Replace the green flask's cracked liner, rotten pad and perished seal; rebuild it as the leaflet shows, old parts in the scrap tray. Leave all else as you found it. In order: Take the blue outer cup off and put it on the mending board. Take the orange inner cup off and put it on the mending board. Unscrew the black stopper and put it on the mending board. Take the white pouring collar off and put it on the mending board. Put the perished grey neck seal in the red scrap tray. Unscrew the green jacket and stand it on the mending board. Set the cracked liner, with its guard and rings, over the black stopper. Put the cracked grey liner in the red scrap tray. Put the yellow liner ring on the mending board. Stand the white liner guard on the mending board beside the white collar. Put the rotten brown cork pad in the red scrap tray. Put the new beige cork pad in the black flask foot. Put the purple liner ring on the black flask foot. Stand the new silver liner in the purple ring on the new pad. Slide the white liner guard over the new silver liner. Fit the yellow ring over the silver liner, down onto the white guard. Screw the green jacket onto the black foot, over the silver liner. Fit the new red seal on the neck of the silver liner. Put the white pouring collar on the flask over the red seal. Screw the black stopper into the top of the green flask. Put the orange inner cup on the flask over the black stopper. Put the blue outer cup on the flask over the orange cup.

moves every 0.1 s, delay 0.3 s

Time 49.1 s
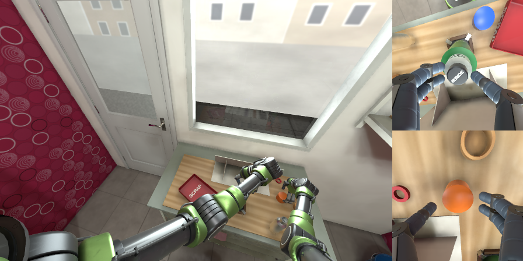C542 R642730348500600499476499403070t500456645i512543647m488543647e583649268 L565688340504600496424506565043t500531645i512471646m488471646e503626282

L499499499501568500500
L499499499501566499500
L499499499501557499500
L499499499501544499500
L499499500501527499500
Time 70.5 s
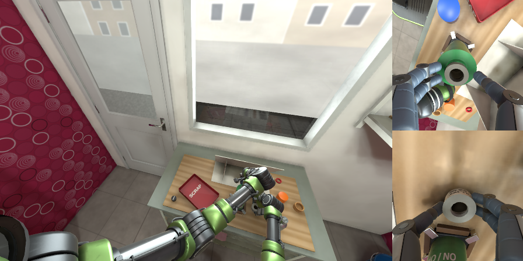C542 R593744334500600499504499400040t500472644i512530646m488530646e557662242 L565693341500600500485500599052t500535646i512466646m488466646e495638276

hold
L498499500
hold
hold
hold
R499499499
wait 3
R499499499
hold
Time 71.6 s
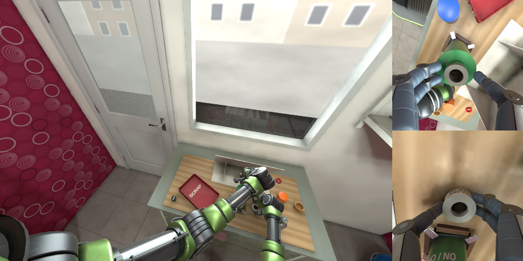C542 R593743334500600499504499400040t500472644i512530646m488530646e557662242 L565693341500600500485500599052t500535646i512466646m488466646e495638276

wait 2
Rt500529489i500473491 Lt500499500m500500501
R499500499t500514496i500486497m500486497 Lt500490500i500509501m500509501
R499501499t500499500i500500501m500500501 Lt500488500i500511500m500512500
Rt500498500i500502500m500502500 Lt500488500i500512501m500513500
Rt500498500i500503500m500503500 Lt500498499i500501499m500502499
R499497499t500497500i500504500m500504500 Lt500495498i500504499m500506498
R499492500t500492501i500508500m500508500 Lt500493498i500505499m500507498
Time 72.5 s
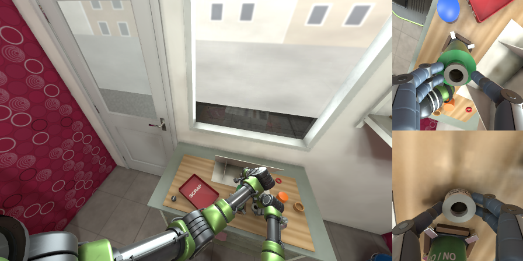C542 R593743334500600499504499400042t500471644i512530647m488530646e557662242 L565693341500600500485500599040t500528646i512471647m488472647e495638276

R499485500t500491501 Lt500494499m500507499
R499480499i500505500m500505500 Lt500497500i500503500m500505500
R499480499 Lt500498499m500504499
R499484499 Lt500496499i500503499m500505499
L498497499t500495499i500504499m500506499
